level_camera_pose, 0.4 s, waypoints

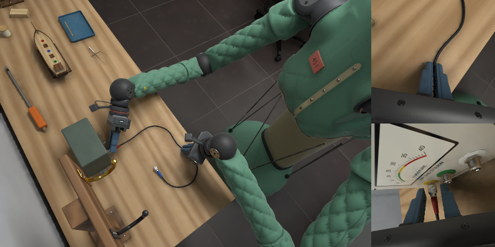R -161 857 298, -14 51 -85, -37 77 52, 26. L 106 880 314, -47 85 24, 47 0 89, 4. Camera 897, 11 90 43, 99 -12 0
R460714325486551415463577552026 L526720329453585524547500589004

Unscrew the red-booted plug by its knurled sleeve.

L536715327453585524547500589000
